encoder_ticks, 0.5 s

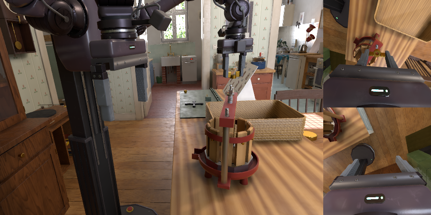R joints -16 123 16 122 -70 24 135, 392 -352 336, 0 0 -100, 0 -100 0, 110. L joints 118 18 -121 83 -72 29 97, 546 102 324, -1 1 -100, 83 56 0, 47. Torso joints 912. Base. Camera 616 -664 447, -41 86 -31, 91 41 -6
1865,3444,2225,3432,1254,2325,3587,110,3392,2249,669,2996,1234,2378,3151,47,912,0,0,2048

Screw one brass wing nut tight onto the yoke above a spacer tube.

1867,3443,2224,3432,1253,2326,3585,110,3386,2243,670,2994,1239,2375,3157,37,911,0,0,2048
